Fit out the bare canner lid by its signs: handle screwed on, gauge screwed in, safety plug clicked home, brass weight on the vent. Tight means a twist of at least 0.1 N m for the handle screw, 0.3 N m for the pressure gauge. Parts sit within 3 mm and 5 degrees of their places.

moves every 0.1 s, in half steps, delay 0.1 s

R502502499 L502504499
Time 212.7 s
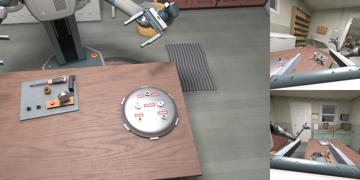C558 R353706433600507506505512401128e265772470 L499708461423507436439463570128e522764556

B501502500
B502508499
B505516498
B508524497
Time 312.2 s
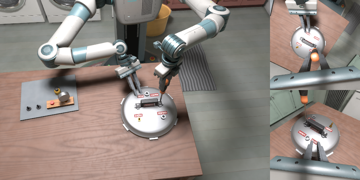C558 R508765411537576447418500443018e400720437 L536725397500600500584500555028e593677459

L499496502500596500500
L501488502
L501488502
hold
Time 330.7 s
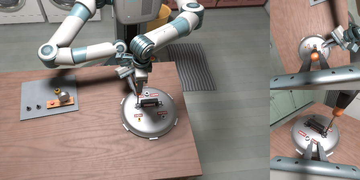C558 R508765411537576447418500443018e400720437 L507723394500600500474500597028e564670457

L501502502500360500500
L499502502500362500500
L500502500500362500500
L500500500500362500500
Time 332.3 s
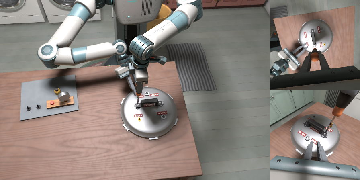C558 R508765411537576447418500443018e400720437 L507723393500600500517500401028e561664459

L501510502500582500500
L501504504500618500500
L501504504499632502500
L501504504499638502500
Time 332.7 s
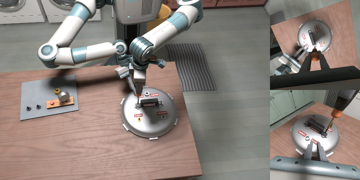C558 R508765411537576447418500443018e400720437 L507724393500600500477500403028e562666458

L501504504499638502500
L501504504500640500500
L499504504500640500500
L501504504500640500500
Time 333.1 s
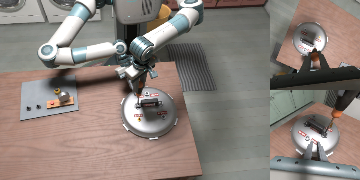C558 R508765411537576447418500443018e400720437 L507724394500600500414500449028e563668457

L501504504499638502500e501508496
L503504503499638502500
L501504502499638502500
L501504502500640500500
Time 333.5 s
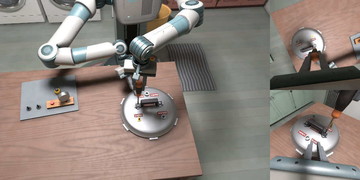C558 R508765411537576447418500443018e400720437 L507724394500600500403500526028e564669457

L501504502500640500500
L501504502499640502500
L503504503501640502500
L504504501501638502500
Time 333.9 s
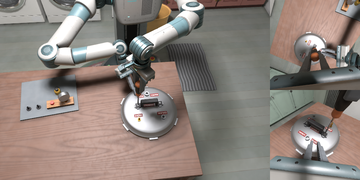C558 R508765411537576447418500443018e400720437 L507724394501600500452501588028e564671456

L502504501502638501500
L501504502500638500500
L501504502500640500500
L501504502500640500500
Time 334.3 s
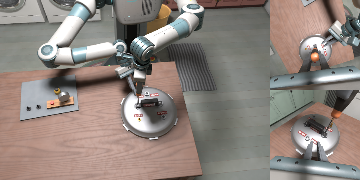C558 R508765411537576447418500443018e400720437 L508724394501600500529500596028e564673456

L502504501502640501500
L502504501502640501500
L502502501502632501500
L501496502500594500500
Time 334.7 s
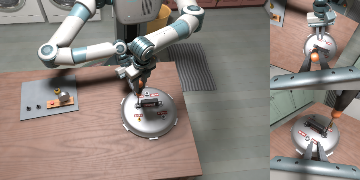C558 R508765411537576447418500443018e400720437 L508725393500600500589500545028e564675455

L501490502500544500500
L501488502500474500500
L501492504500418500500
L501498504500382500500
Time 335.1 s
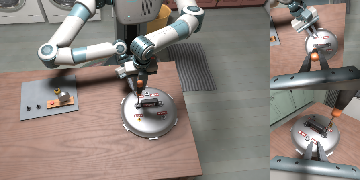C558 R508765411537576447418500443018e400720437 L508723393500600500596500528028e564674455

L501500504500368500500
L501500504499362502500
L501500504499362502500
L501500504499362502500
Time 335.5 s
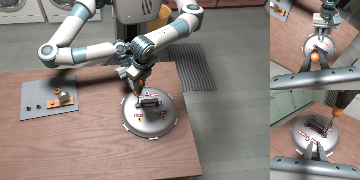C558 R508765411537576447418500443018e400720437 L508723394500600500551500586028e564673456

L501502504500362500500
L499502502500360500500
L499502502500360500500
L499500502500360500500
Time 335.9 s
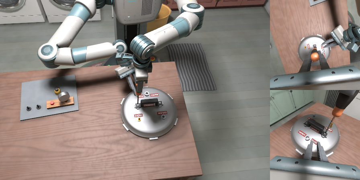C558 R508765411537576447418500443018e400720437 L507723394500600500474500596028e563671456

L499500502499362502500e493482504
L499500502500362500500
L501500502500362500500
L499502502500360500500
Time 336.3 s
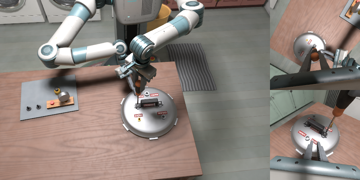C558 R508765411537576447418500443018e400720437 L507723394500600500412500548028e563669457

L499500502500360500500
L502502501500360500500
L502500501500362500500
L502502501500362500500
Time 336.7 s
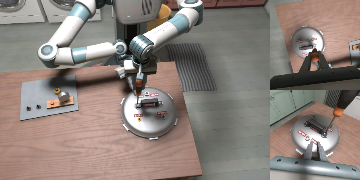C558 R508765411537576447418500443018e400720437 L507723394500600500402500480028e562667458

L502500501500362500500
L502500501500360500500
L502500501500360500500
L504502501500360500500
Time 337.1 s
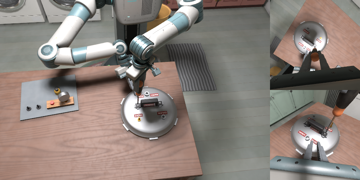C558 R508765411537576447418500443018e400720437 L507723393500600500455500411028e562665459

L504502501500368500500
L504508501500406500500
L502514501500448500500
L501514502
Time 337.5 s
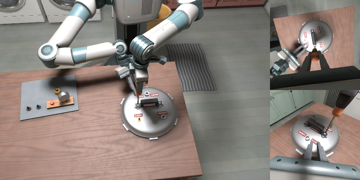C558 R508765411537576447418500443018e400720437 L507723393500600500521500402028e561663459

L501510502
hold
hold
L501504502500544500500
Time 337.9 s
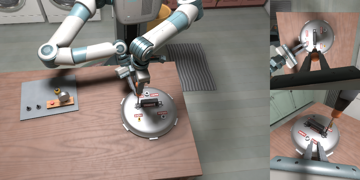C558 R508765411537576447418500443018e400720437 L507725393500600500526500403028e561663459

L501504502500590500500
L501504502500624500500
L501504502499636502500
L501504504499640502500
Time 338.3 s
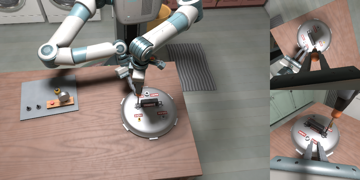C558 R508765411537576447418500443018e400720437 L507725393500600500468500405028e562665458

L501504504499640502500
L501504504500640500500
L501504504500640500500
L501504504500642500500
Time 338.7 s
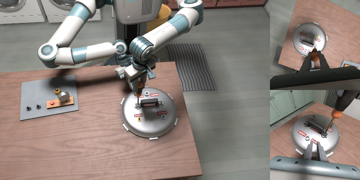C558 R508765411537576447418500443018e400720437 L507725394501600500410501457028e562668457

L501504504499642502500
L503504503499640502500
L503504503499640502500
L501504502499640502500
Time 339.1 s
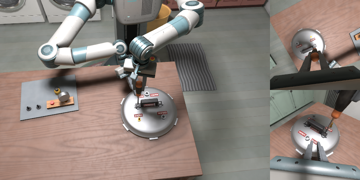C558 R508765411537576447418500443018e400720437 L507725394500600500406500535028e564670457

L501504502500640500500
L501504502500640500500
L502504501502640501500
L504504501501642502500
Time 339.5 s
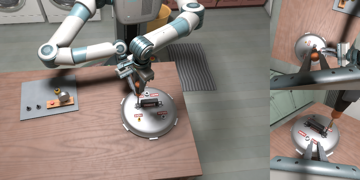C558 R508765411537576447418500443018e400720437 L507725394501600500460501592028e564672456

L504504501501642502500
L501504502499642502500
L502504501500640500500
L502504501500640500500
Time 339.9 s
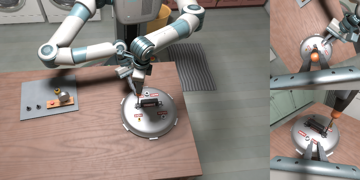C558 R508765411537576447418500443018e400720437 L508725394500600499539500592028e565674455

L502504501502640501500
L502504501502640501500
L500502500500632500500
L499496502500594500500
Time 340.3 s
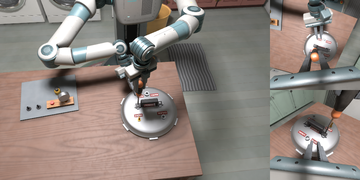C558 R508765411537576447418500443018e400720437 L508725393500600500593500537028e564675455

L501490502500544500500
L501488502500474500500
L501492504500418500500
L501498504500382500500
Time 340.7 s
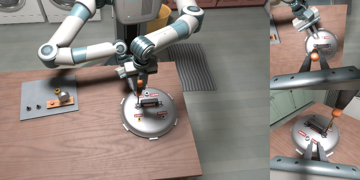C558 R508765411537576447418500443018e400720437 L508723393500600500594500535028e563674455

L501500504499368502500
L503500505499364502500
L501500504499362502500
L501500504500360500500e491484504
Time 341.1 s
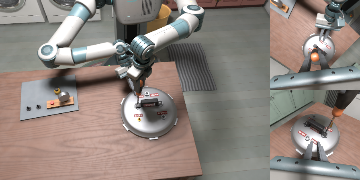C558 R508765411537576447418500443018e400720437 L508723394500600500542500591028e564673456

L501500502500360500500
L501500502500360500500
L499502502499362502500
L499502502499362502500
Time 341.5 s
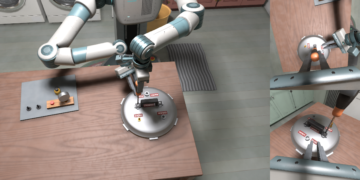C558 R508765411537576447418500443018e400720437 L507723394500600500464500593028e564671456

L499502502500362500500
L501500502500360500500
L499500502500360500500
L499500502500360500500
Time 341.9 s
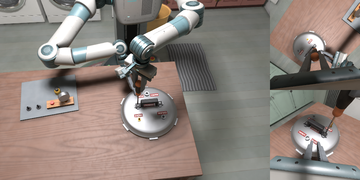C558 R508765411537576447418500443018e400720437 L507723394500600500408500539028e563669457

L499502502500362500500
L500500500500362500500
L502500501500362500500
L502500501500360500500
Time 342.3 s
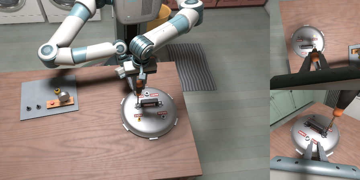C558 R508765411537576447418500443018e400720437 L507723394500600500405500470028e563668457

L502502501500360500500
L502502501500360500500
L502500501500362500500e487482509
L504500501500362500500
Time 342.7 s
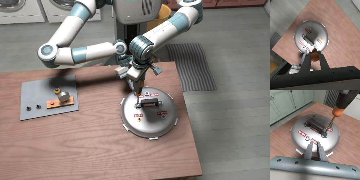C558 R508765411537576447418500443018e400720437 L507723393500600500464500407028e561665458

L504502501500368500500
L504508501500406500500
L504514501500456500500
L501514502500526500500
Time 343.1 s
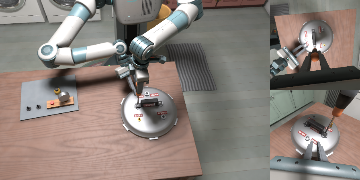C558 R508765411537576447418500443018e400720437 L507724393500600500522500402028e561663459

L501510502500582500500
L501504504500618500500
L501504504499632502500
L501504504499638502500
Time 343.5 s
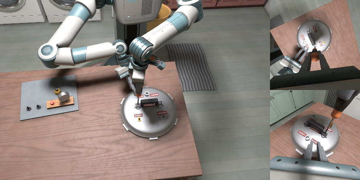C558 R508765411537576447418500443018e400720437 L507725393500600500467500405028e562665458

L501504504499638502500
L501504504500638500500
L501504504500638500500
L501504504500640500500
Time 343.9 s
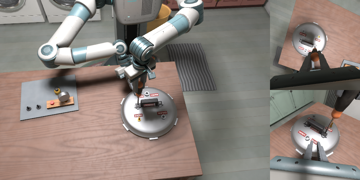C558 R508765411537576447418500443018e400720437 L507725394500600500410500457028e563668457

L501504502499640502500
L501504502499640502500
L501504502499638502500
L501504502499638502500
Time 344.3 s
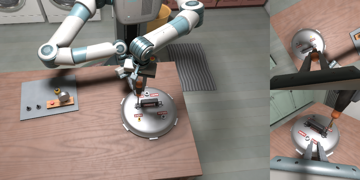C558 R508765411537576447418500443018e400720437 L507725394500600500407500535028e564670457

L501504502499640502500
L501504502499640502500
L501504502499640502500
L501504502500640500500
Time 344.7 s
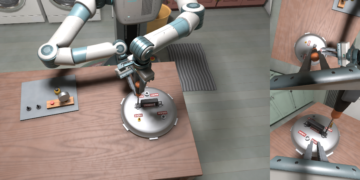C558 R508765411537576447418500443018e400720437 L508725394500600500461500592028e564672456

L502504501500640500500
L502504501502638501500
L502504501502638501500
L502504501500638500500
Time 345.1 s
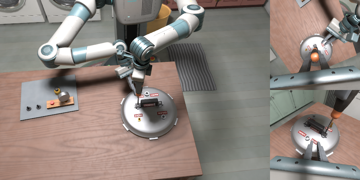C558 R508765411537576447418500443018e400720437 L508725394500600500539500592028e564674455

L501504502500640500500
L502504501500640500500
L502502501502632501500
L502496501502594501500
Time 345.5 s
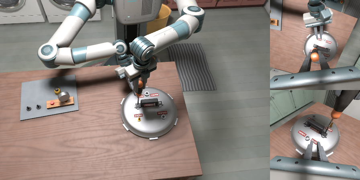C558 R508765411537576447418500443018e400720437 L508725393500600500593500537028e564675455

L501490502500552500500
L501488504
hold
L501498502500500500500
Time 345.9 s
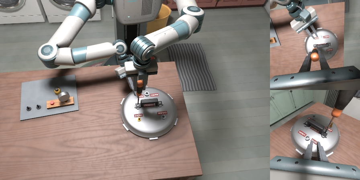C558 R508765411537576447418500443018e400720437 L508723393500600500599500515028e564675455

hold
hold
hold
L501500502500456500500
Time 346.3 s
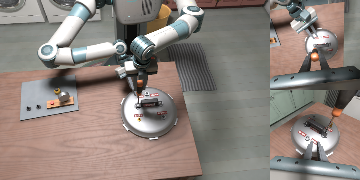C558 R508765411537576447418500443018e400720437 L508723393500600500599500515028e564675455

L501500504500410500500
L501500504500376500500
L501500504500366500500
L501500504499364502500
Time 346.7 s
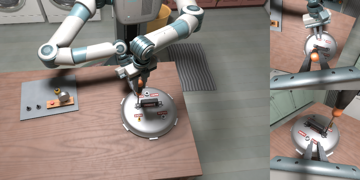C558 R508765411537576447418500443018e400720437 L508723394500600500574500567028e563674455

L501500504499362502500
L501502504499362502500
L501502502500360500500
L501502502500360500500e491484504
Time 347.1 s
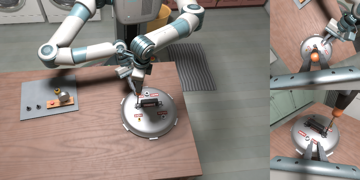C558 R508765411537576447418500443018e400720437 L508723394500600500503500600028e564673456

L499500502500362500500
L499500502500362500500
L499500502500362500500
L499502502500360500500
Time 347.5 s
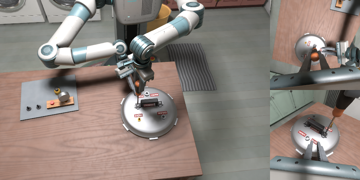C558 R508765411537576447418500443018e400720437 L507723394500600500431500572028e563670457

L499502502500360500500
L499502502500360500500
L499500502500362500500
L502500501498362499500
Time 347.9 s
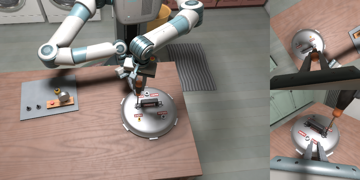C558 R508765411537576447418500443018e400720437 L507723394500600500400500500028e563668457

L502500501498362499500
L502500501500360500500
L502502501500360500500
L502500501500360500500
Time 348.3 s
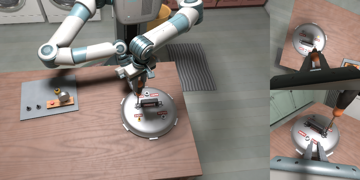C558 R508765411537576447418500443018e400720437 L507723393500600500431500428028e562666458

L504500501500362500500
L504500501499362502500
L504502501500368500500
L504508501500406500500
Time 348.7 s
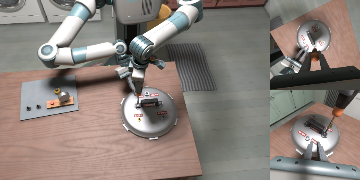C558 R508765411537576447418500443018e400720437 L507723393500600500503500400028e562664459

L502514501500456500500
L501514502500524500500
L501510502500580500500
L501506504500616500500
